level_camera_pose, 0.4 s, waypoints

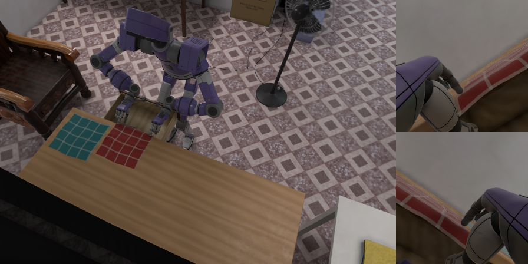R -459 1391 910, -27 70 -66, -27 -71 -65, 36, tips 15 11 125, 15 82 126, 7 44 75, -10 40 66. L -254 1393 827, -28 71 -65, 28 71 65, 36, tips 15 -11 124, 15 -82 125, 7 -43 74, -10 -40 66. Base. Camera 2184, 1 86 52, 100 -1 0
R385848478473570434473429435036t500500500i500500500m500500500r500500500 L437848457472571435528571565036t500500500i500500500m500500500r500500500 B500500500

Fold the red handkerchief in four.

R381847470473571435473429435036m500500499 L433848449472571435528571565036r500501500
